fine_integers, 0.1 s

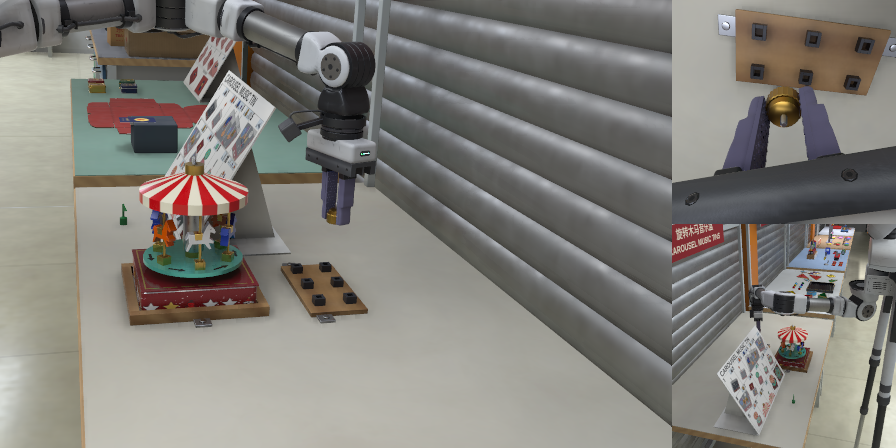R 774 -112 141, 0 0 -100, -36 93 0, 25. Base. Camera 409 -1218 509, 30 90 -31, 95 -29 7
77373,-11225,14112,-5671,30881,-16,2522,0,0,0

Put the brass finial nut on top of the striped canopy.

77367,-11241,14137,-5673,30882,-12,0,-4742,8,0
